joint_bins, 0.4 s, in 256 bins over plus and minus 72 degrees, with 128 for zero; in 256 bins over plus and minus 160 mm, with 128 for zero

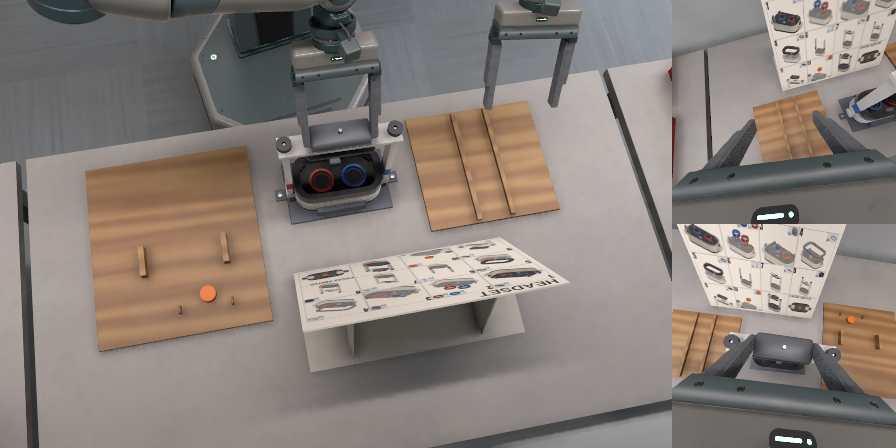R joints 112 21 -110 115 -105 78 106, 629 -70 246, 48 -9 -87, -19 -98 0, 103. L joints 117 52 -124 118 68 -48 -122, 665 257 222, 55 -18 -82, -30 -95 0, 105. Torso joints 696. Camera 1052 -258 1218, -27 12 -95, 35 94 2

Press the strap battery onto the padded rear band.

126 128 127 128 126 127 129 184 128 128 128 127 128 128 128 209 128
